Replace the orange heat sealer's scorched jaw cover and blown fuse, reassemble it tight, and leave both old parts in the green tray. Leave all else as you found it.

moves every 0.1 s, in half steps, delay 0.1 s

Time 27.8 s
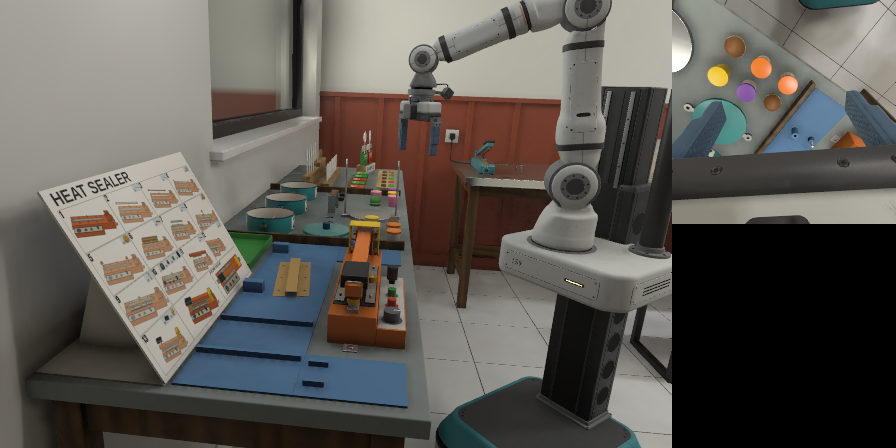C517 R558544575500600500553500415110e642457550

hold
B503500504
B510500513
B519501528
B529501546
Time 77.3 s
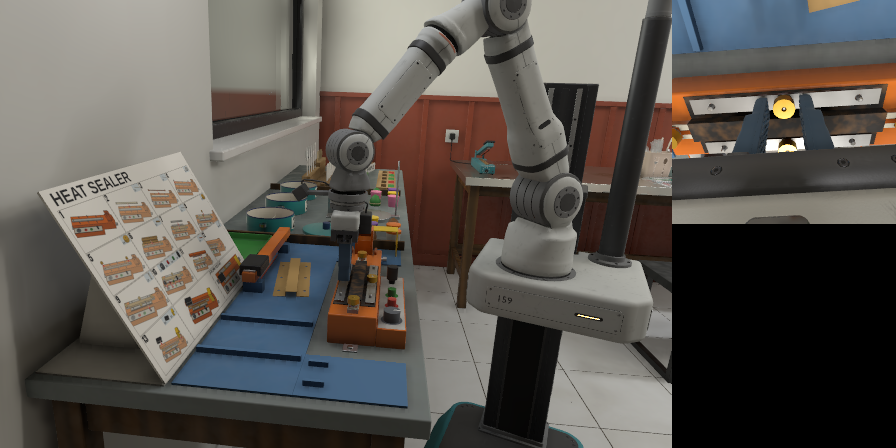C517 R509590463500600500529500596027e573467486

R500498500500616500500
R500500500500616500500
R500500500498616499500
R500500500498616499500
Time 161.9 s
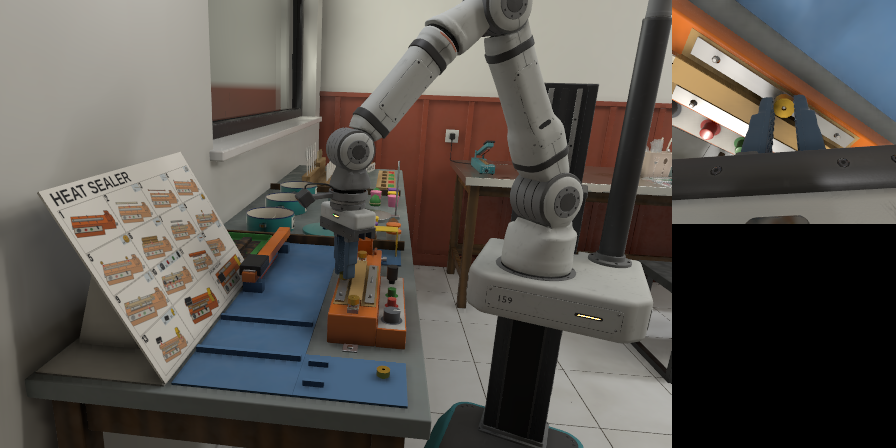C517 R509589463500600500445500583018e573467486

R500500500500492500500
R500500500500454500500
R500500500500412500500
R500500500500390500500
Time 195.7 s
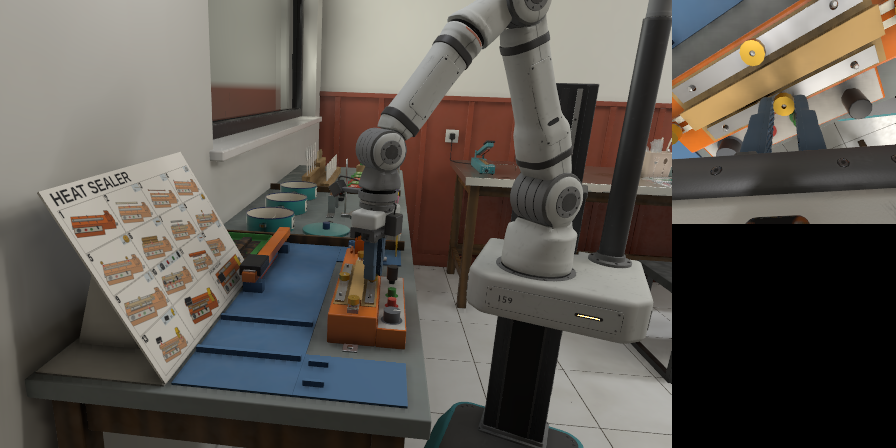C517 R522589461500600500567500574019e582464487

R501502503500618500500
R501502503500618500500
R501502503500618500500
R501502503500616500500
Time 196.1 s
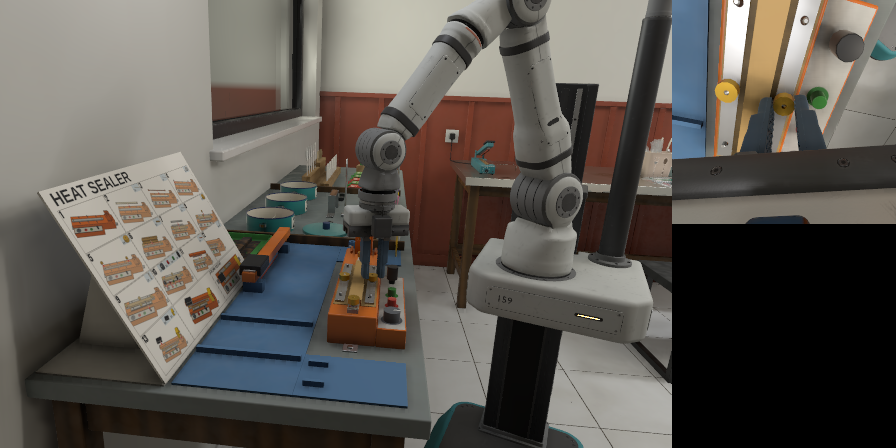C517 R522589461500600500600500500019e582464487

R501502503498616499500
R502502504498618499500
R502502504501618498500
R503502502501616498500
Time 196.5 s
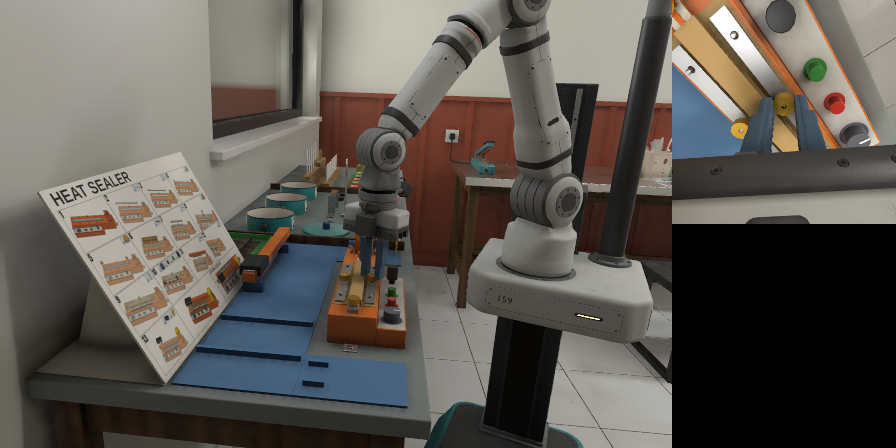C517 R522589461499600500567500426019e582463487

R503502502499616497500
R503502502499618497500
R503502502499618497500
R503502502498616499500
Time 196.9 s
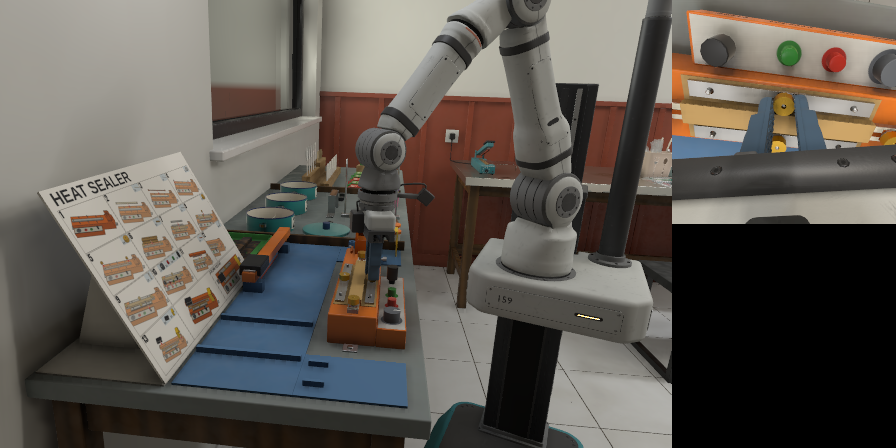C517 R522589461499600500490500400019e582464487

R503502502498616499500
R504502500498618499500
R504502500498618499500
R503502499498616499500
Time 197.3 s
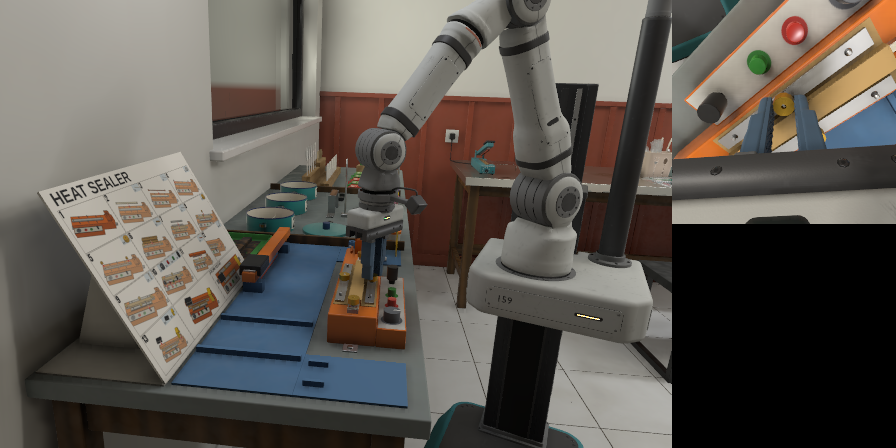C517 R522589461499600501420500441019e582464487

R503502499498616499500
R503500499498616499500
R503500499498618499500
R503500499498618499500
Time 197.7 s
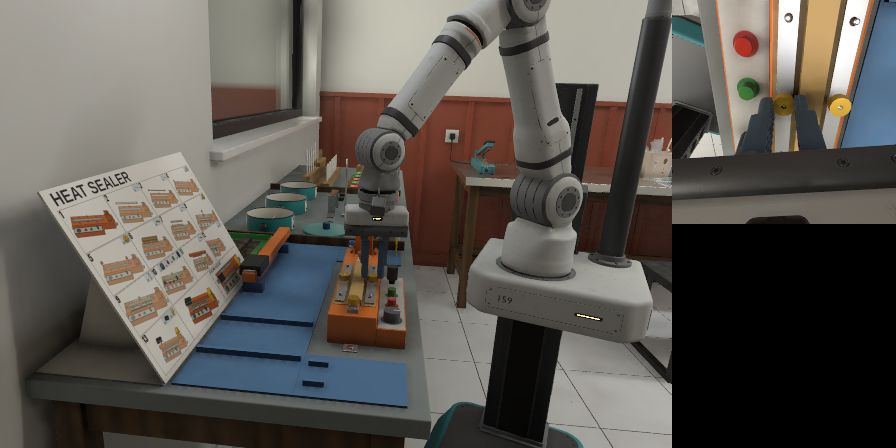C517 R522589461500600500402500519019e582464487

R501500498498618499500
R501500498498608499500
R500500500500570500500
hold
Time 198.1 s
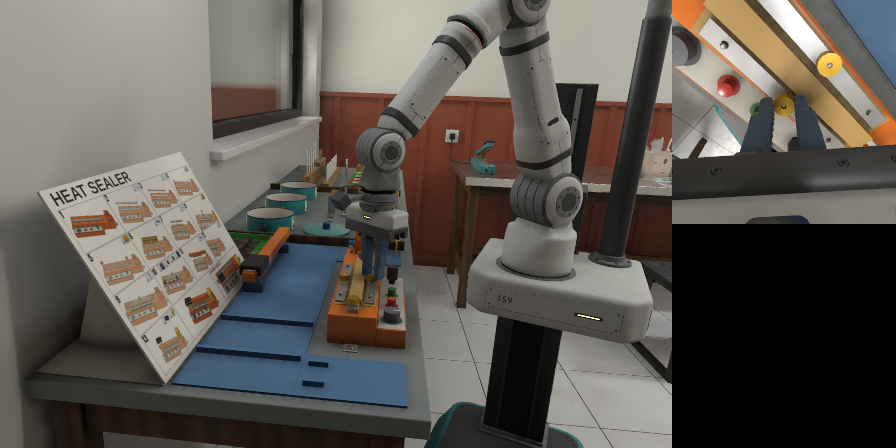C517 R522589461500600500438500579019e582464487

R500500500
R500500500500500500500
R500500500500500500510
R500502500500500500508
R500502500500492500500
R500502500500454500500
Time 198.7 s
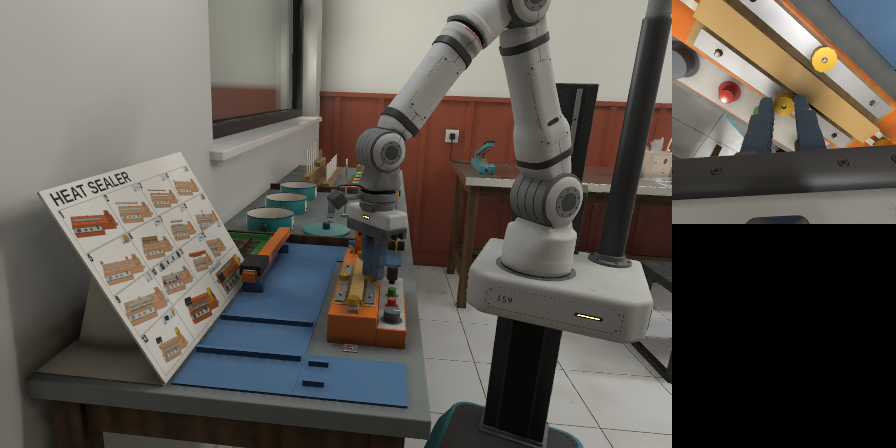C517 R522589461500600500440500580024e582464487

R500500500500412500500
R500500500500390500500
R500500500500384500500
R500500500500384500500
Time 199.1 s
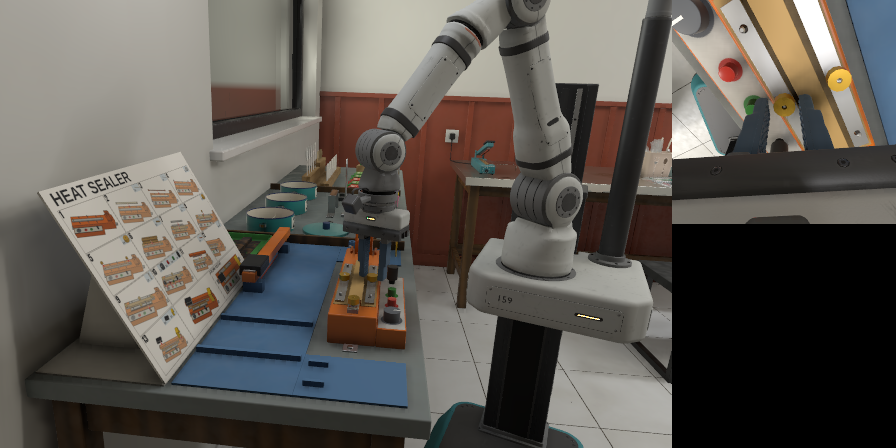C517 R522589461500600500404500530027e582464487

R500498500500384500500
R500498500500384500500
R500500500500384500500
R500500500501384503500
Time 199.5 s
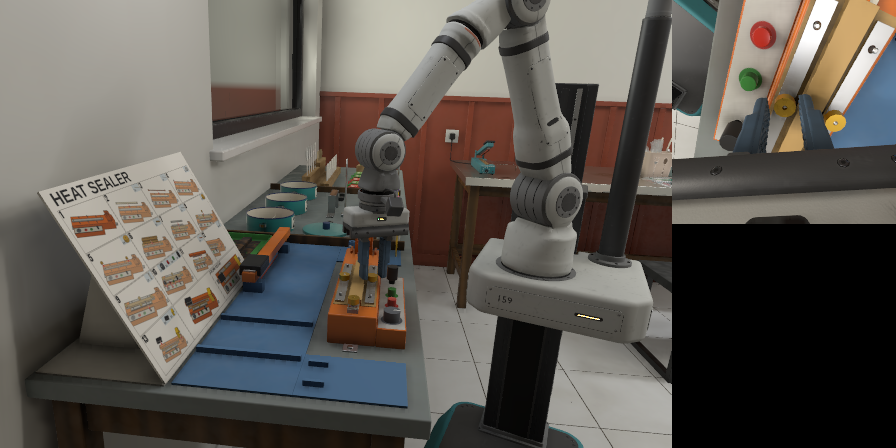C517 R522589461500600500414500449027e582464487

R500500500501384503500
R500500500500384500500
R500500500501386498500
R500500500500386500500
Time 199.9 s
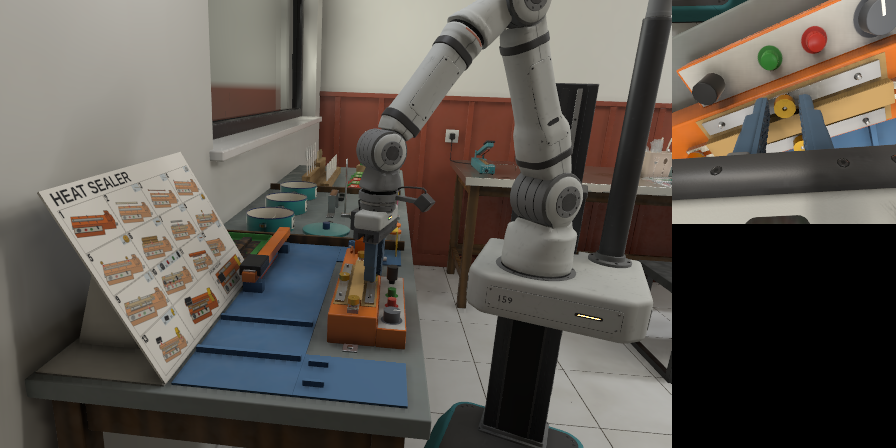C517 R522589461500600500480500402027e582464487

R500500500502384501500
R500500500502384501500
R500500500500384500500
R500498500500384500500
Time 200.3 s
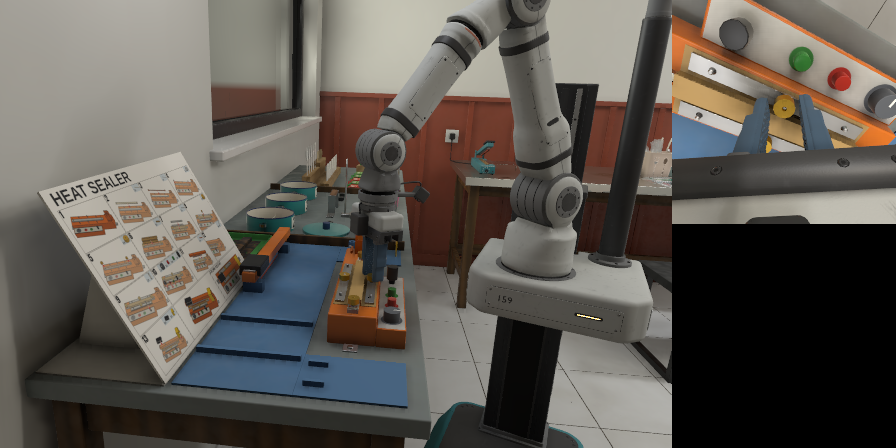C517 R522589461500600500559500419027e582464487

R502498501500384500500
R500500500502384501500
R500500500502386501500
R500500500500384500500
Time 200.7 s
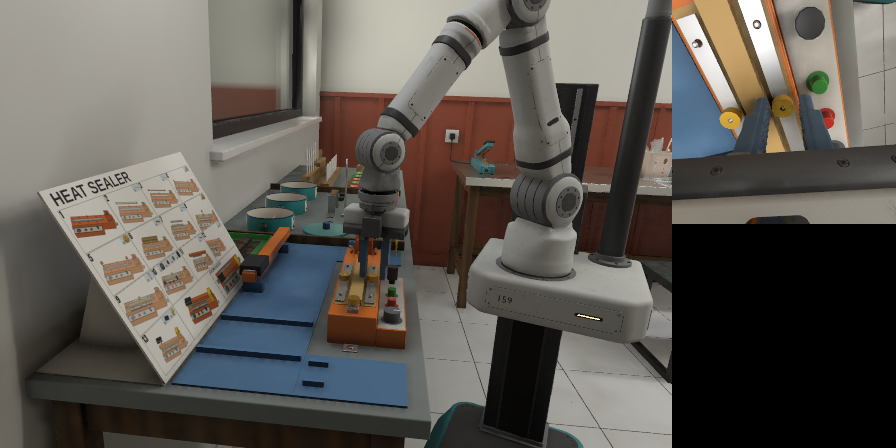C517 R522589461500600500599500490027e582464487

R500500500500384500500
R499500502500384500500
R500500500500384500500
R500500500499386502500
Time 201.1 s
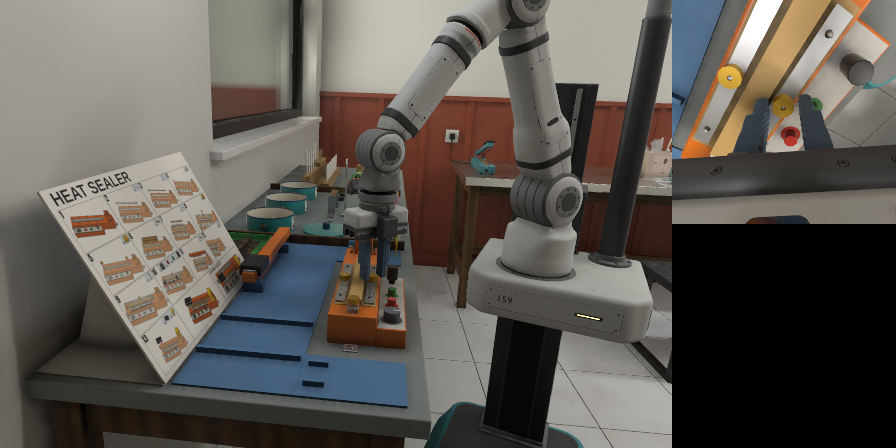C517 R522589461500600500574500567027e582464487

R500500500499386502500
R500498500502384501500
R500498500502392501473
R500500500500432500500
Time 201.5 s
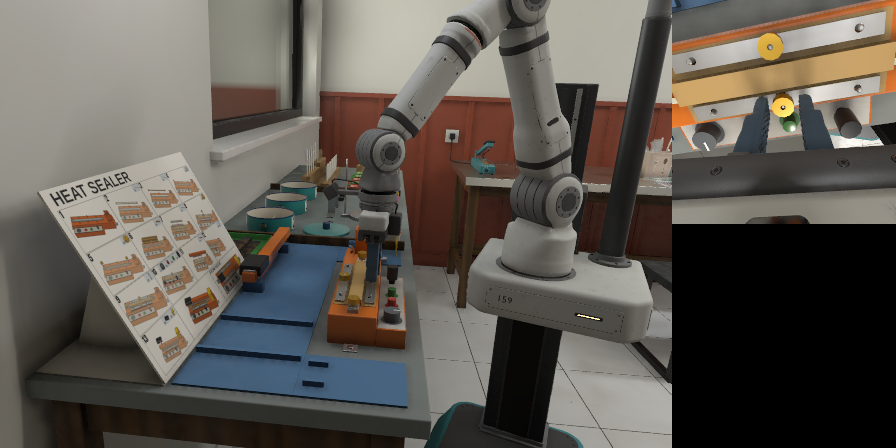C517 R522589461500600500501500600027e582464487

R500500500500482500500
R500500500500542500500
R500500500500588500500
R500500500498610499500
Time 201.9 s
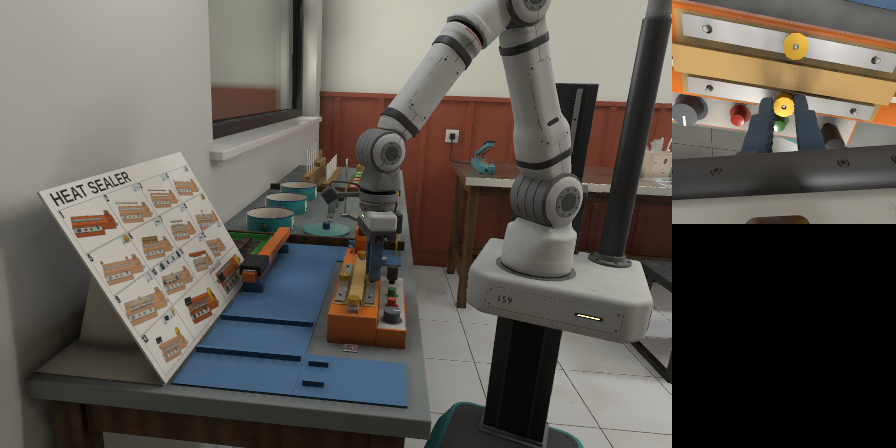C517 R522589461500600500502500600018e582464487

R500500500498614499500
R499500502498616499500
R501500503500616500500
R501500503500616500500
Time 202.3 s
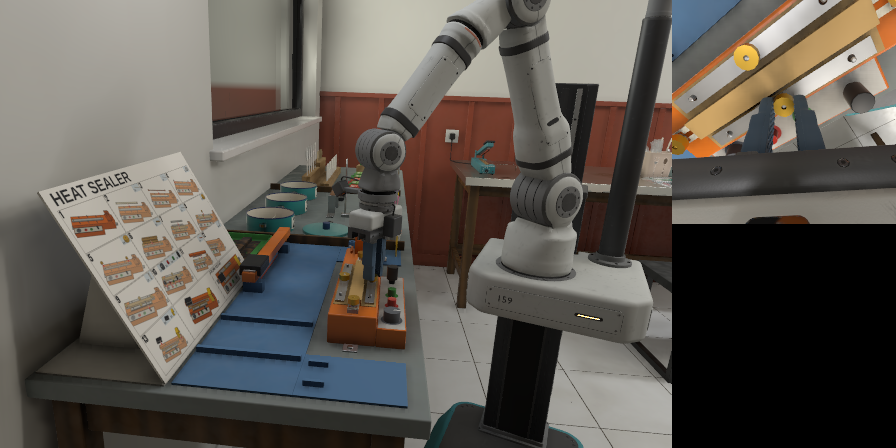C517 R522589461500600500575500566018e582464487

R501500503500616500500
R501500503500616500500
R501500503498616499500
R501500503498616499500
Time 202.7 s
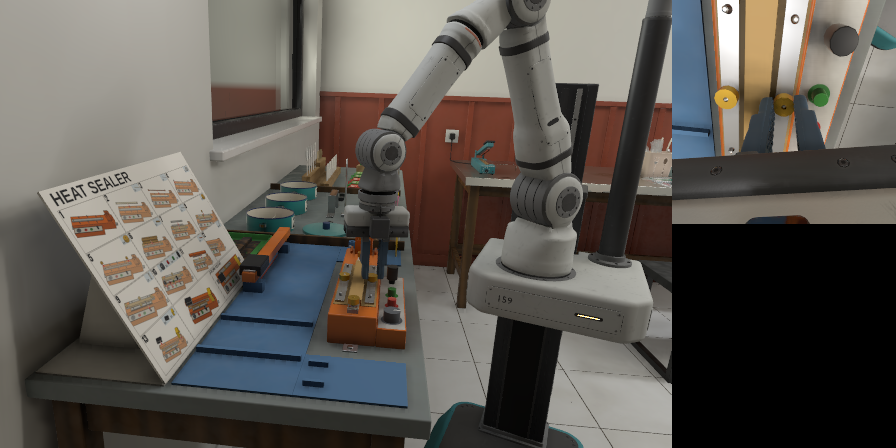C517 R522589461500600500599500489018e582464487

R501500503498616499500
R502500501501614498500
R503500502499616497500
R503500502499616497500
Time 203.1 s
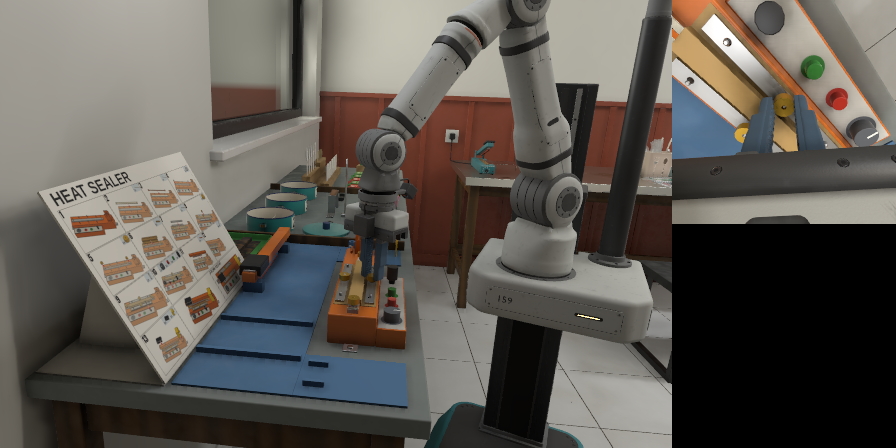C517 R522589461499600500559500419018e582464487

R503500502498616499500
R503500502498616499500
R503500502499616497500
R502500501499616497500
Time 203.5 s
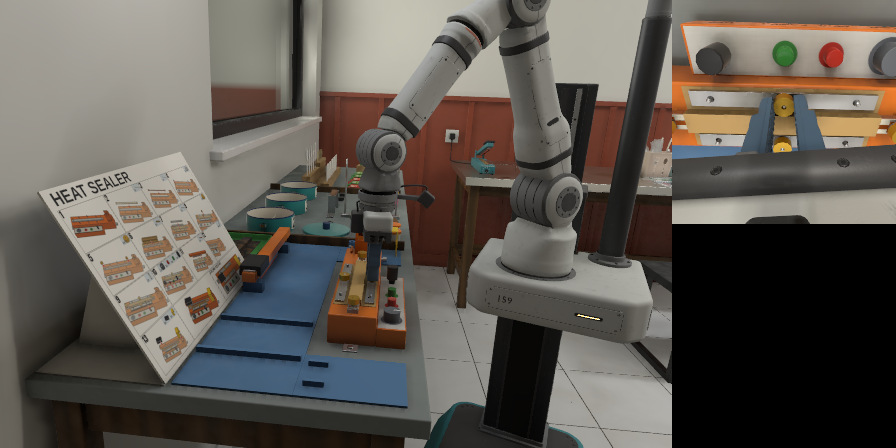C517 R522589461499600500479500402018e582464487

R502500501498616499500
R503500499498616499500
R503500499498614499500
R503500499498614499500
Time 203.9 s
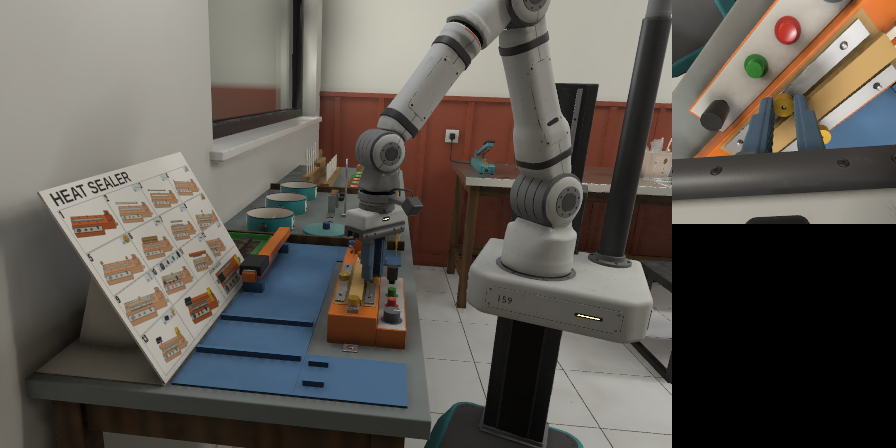C517 R522589461500600500414500450018e582464487

R503500499498616499500
R503498499498616499500
R503498499498616499500
R502498501498616499500
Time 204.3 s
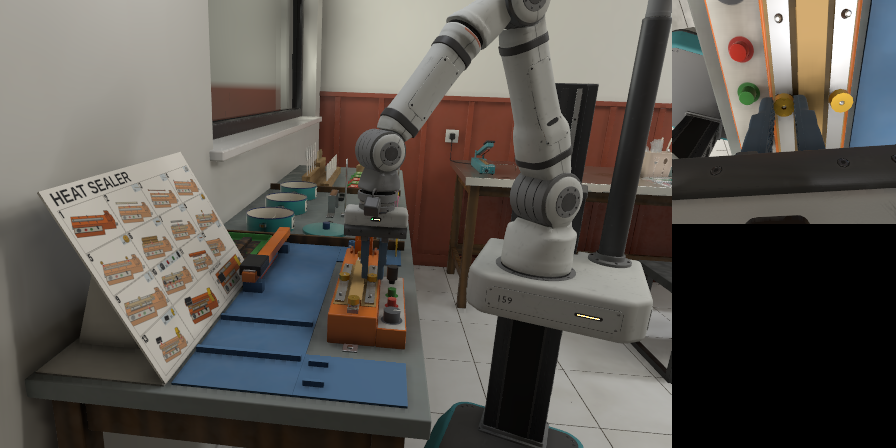C517 R522589461500600500404500530018e582464487

R500498500498608499500
R500498500500570500500
R500498500500528500500
hold
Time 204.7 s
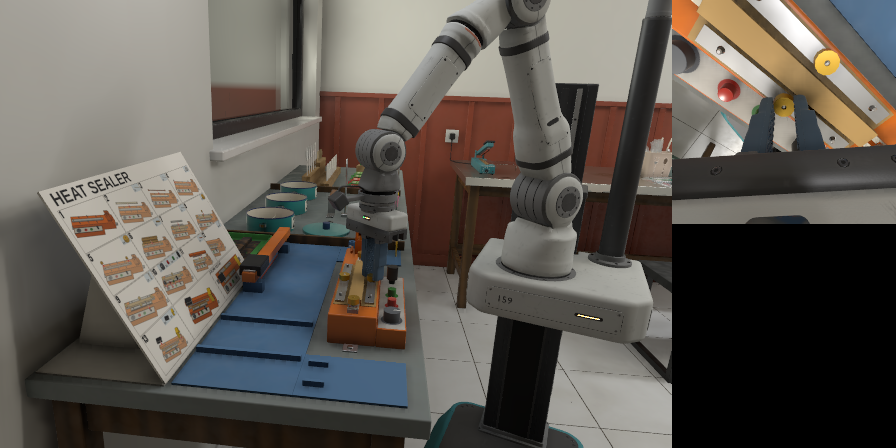C517 R522589461500600500440500580018e582464487

hold
R500500500500498500510
R500500500500490500500
R500500500500454500500
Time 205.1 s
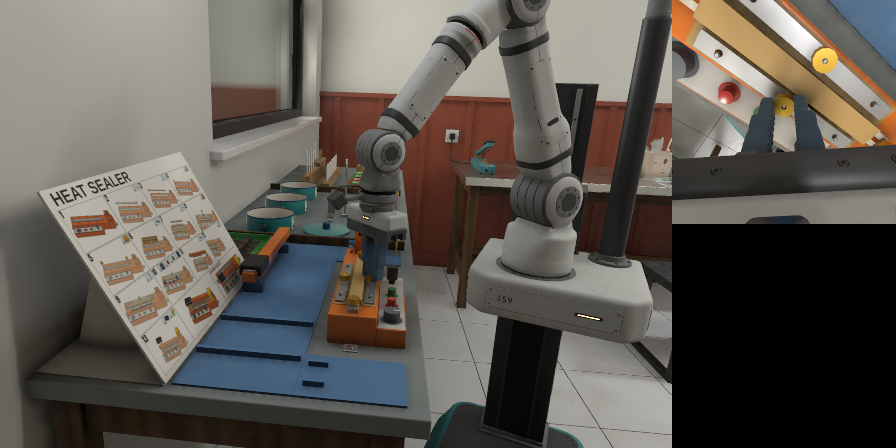C517 R522589461500600500438500578018e582464487

R500500500500412500500
R500500500500390500500
R500500500500386500500
R500500500500384500500
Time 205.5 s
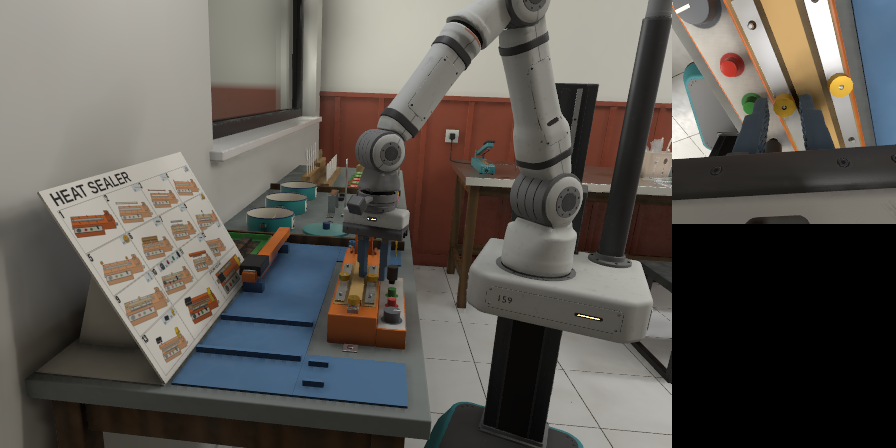C517 R522589461500600500402500519028e582464487

R502500501502384501500
R502500501502384501500
R500498500500384500500
R500498500500384500500
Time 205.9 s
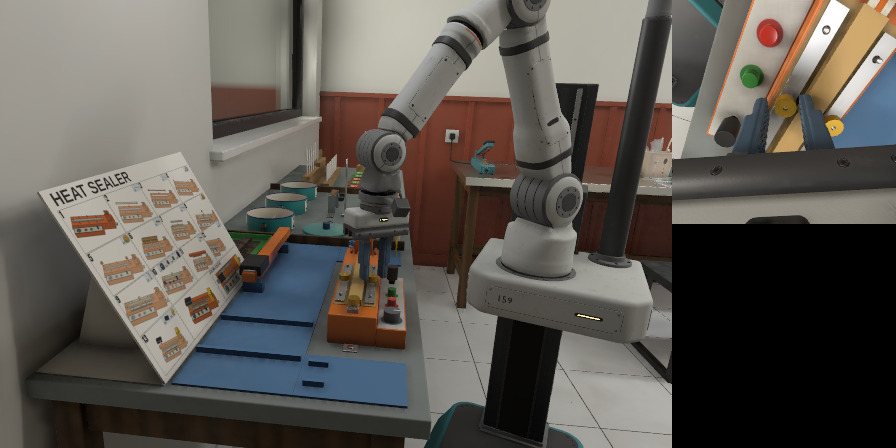C517 R522589461500600500420500440028e582464487

R500500500500386500500
R500500500500386500500
R500500500500384500500
R500500500502384501500
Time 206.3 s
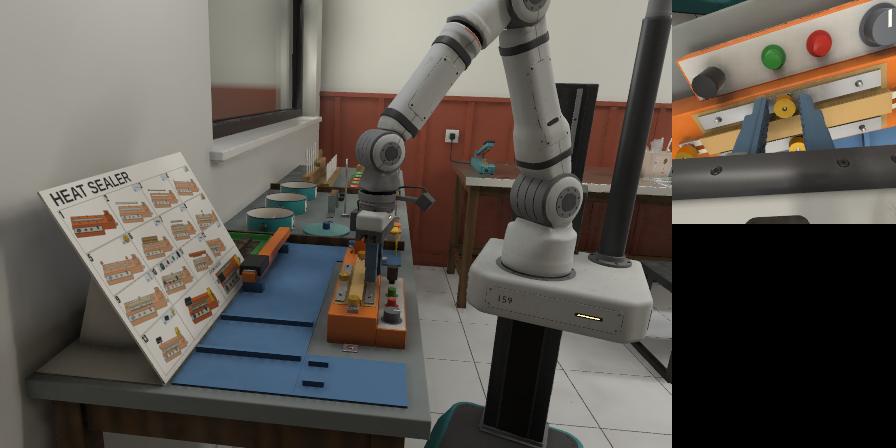C517 R522589461500600500490500400028e582464487

R500500500502384501500
R500500500500384500500
R500500500500384500500
R500500500500384500500
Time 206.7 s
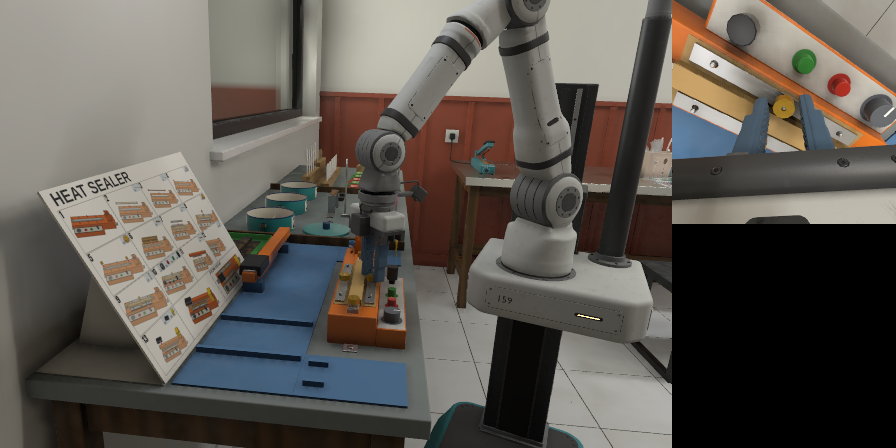C517 R522589461500600500567500426028e582464487

R500500500502384501500
R499500502502386501500
R500498500500386500500
R500498500500384500500
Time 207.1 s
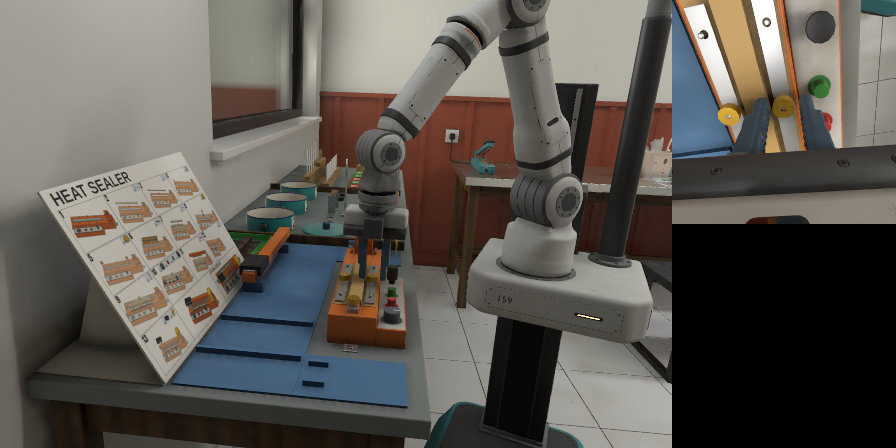C517 R522589461500600500600500500028e581464487

R500500500500384500500
R500500500500384500500
R500500500500384500500
R500500500499384502500
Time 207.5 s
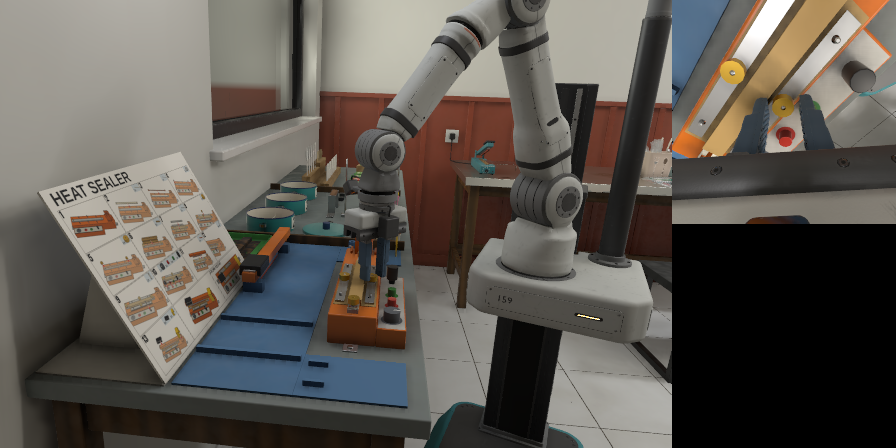C517 R522589461500600500567500574028e581464487

R500500500499392502473
R500500500502432501500
R500500500502482501500
R502500501500542500500
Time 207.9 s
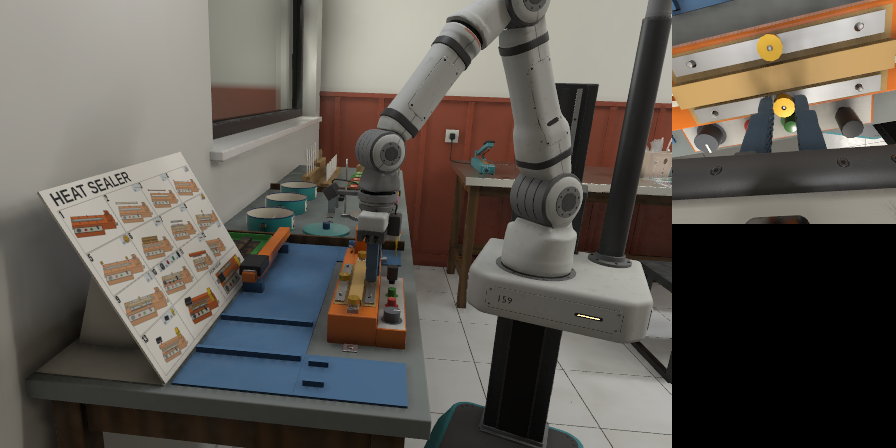C517 R522589461500600500523500597018e582464487

R502500501498588499500
R502500501498610499500
R502500501500616500500
R502500501500616500500
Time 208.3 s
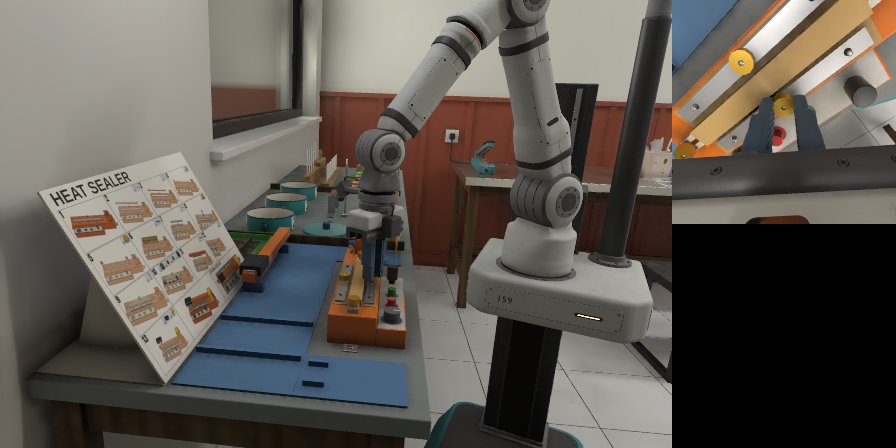C517 R522589461500600500581500559018e582464487

R502500501498616499500
R502498501498618499500
R502498501498618499500
R502498501501616498500
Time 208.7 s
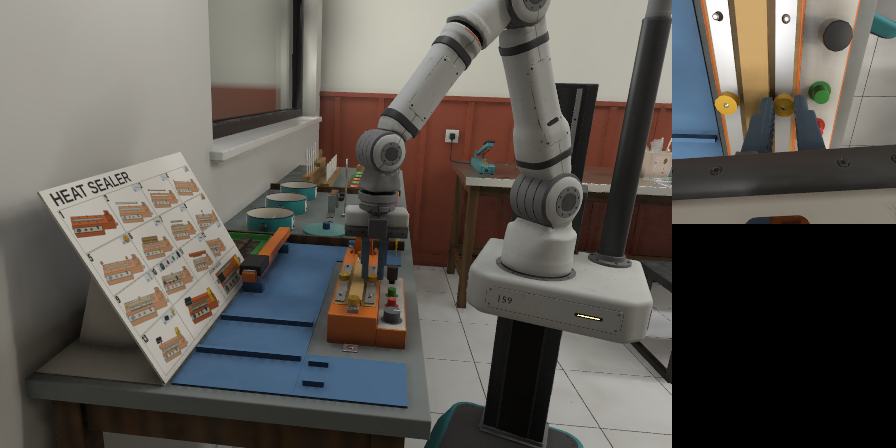C517 R522590461499600500598501479018e582464487

R502498501499616497500
R502498501499616497500
R502498501498616499500
R502498501498616499500
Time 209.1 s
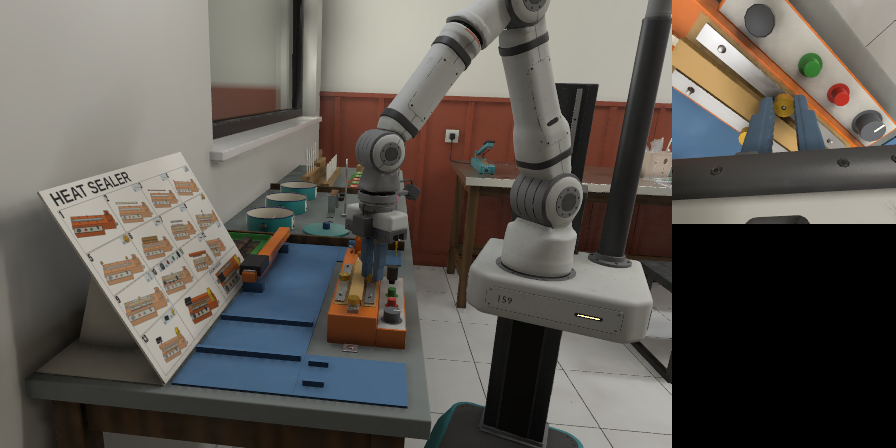C517 R522590461500600500550500413018e582464487

R502498501498616499500
R502498501498616499500
R502498501498616499500
R502498501498616499500
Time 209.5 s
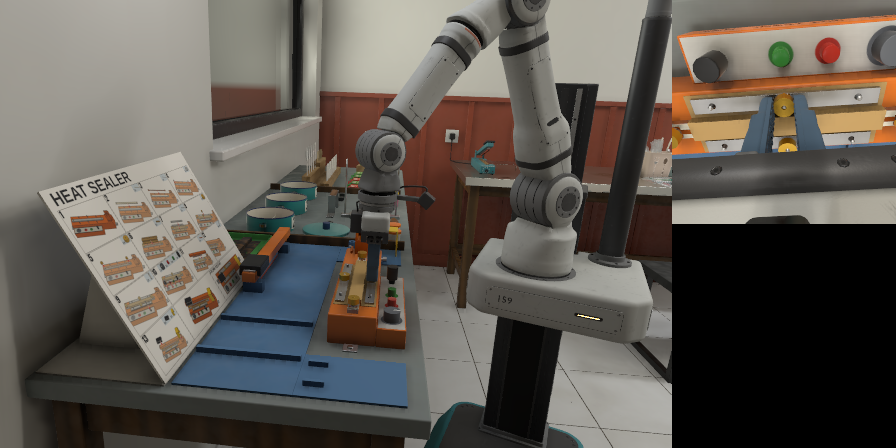C517 R522590461499600500469500405018e582464487

R502498501498616499500
R502498501498616499500
R502498501498616499500
R502498501498616499500
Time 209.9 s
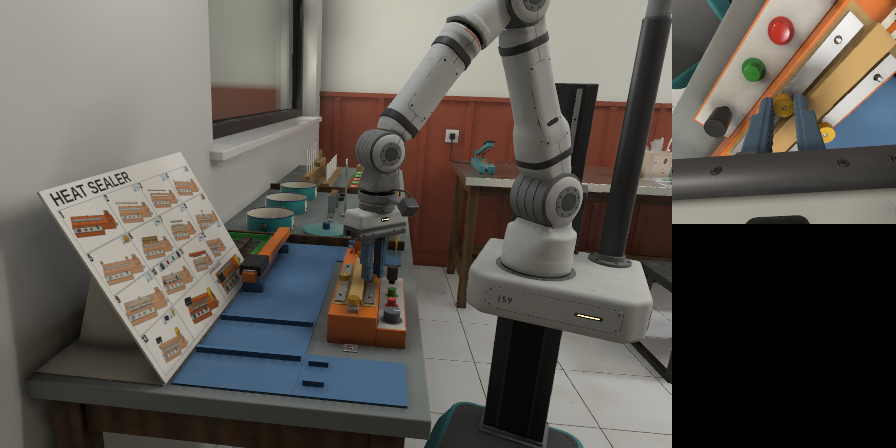C517 R522590461500600500409500459018e582464487

R502498501498616499500
R502498501500616500500
R502498501500614500500
R502498501498614499500
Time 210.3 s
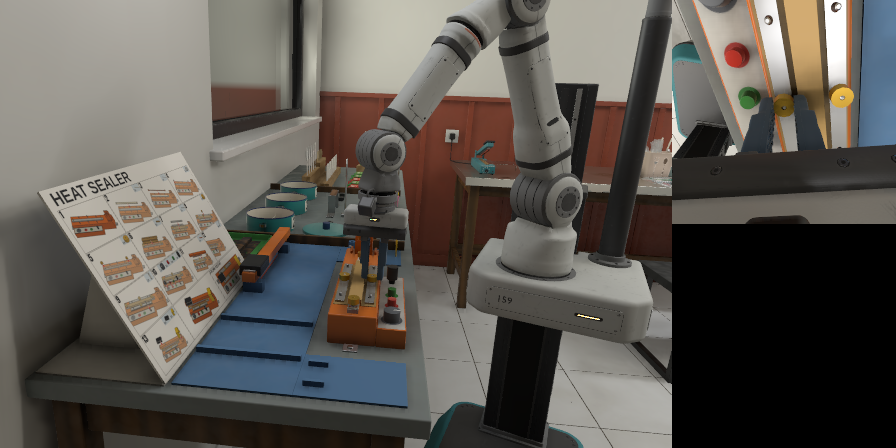C517 R522590461499600500408499540018e582464487

R502498501498608499500
R502498501498570499500
R502498501501528498500
hold
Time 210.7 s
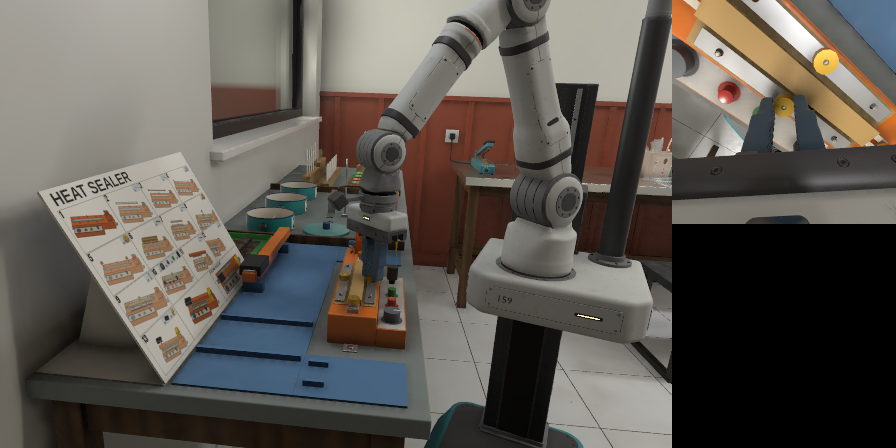C517 R522590461499600500440500580018e582464487

hold
R502498501500498500510
R502498501500490500500
R502500501500452500500
R500500500500412500500
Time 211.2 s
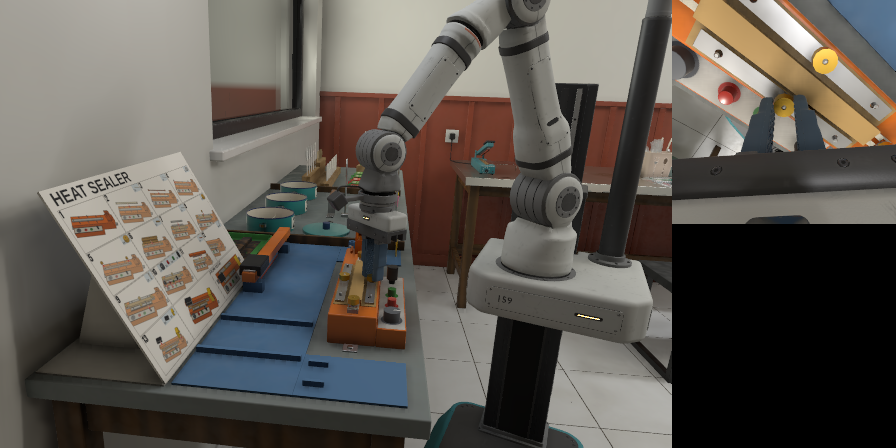C517 R522590461500600500436500576023e582464487

R500500500500390500500
R500498500502386501500
R500498500502384501500
R500500500500384500500
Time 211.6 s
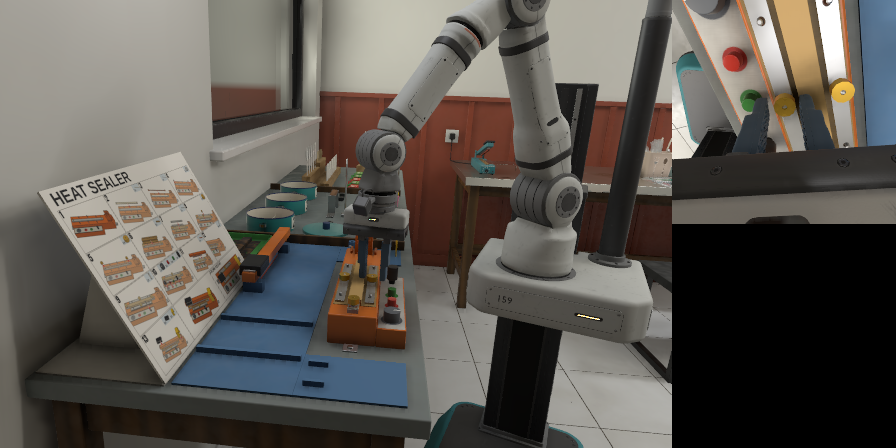C517 R522589461499600500400499509028e582464487

R500500500500384500500
R500500500500384500500
R500500500502384501500
R500500500502384501500
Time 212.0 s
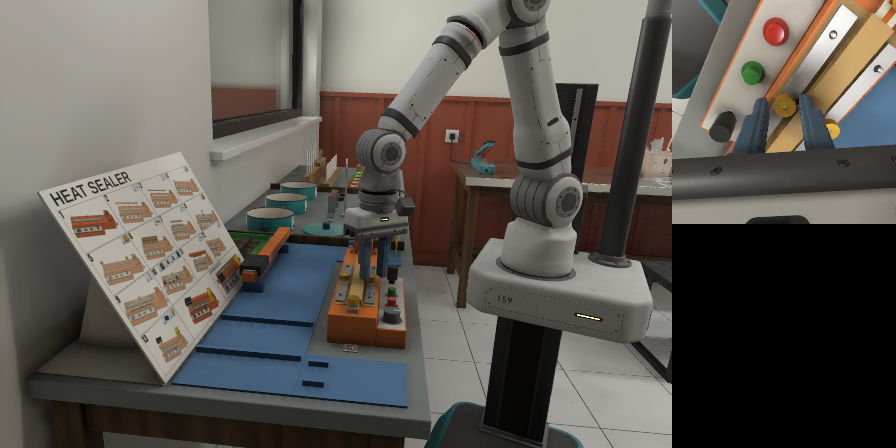C517 R522590461500600500427500432028e582464487

R500500500500384500500
R500498500500386500500
R500500500500386500500
R500500500502384501500
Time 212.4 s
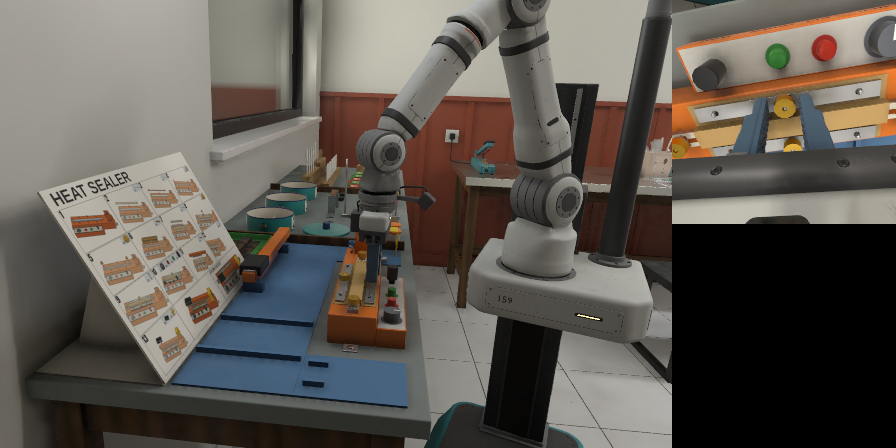C517 R522589461500600500501500400028e582464487

R500500500502384501500
R500500500500384500500
R500500500500384500500
R500500500502384501500
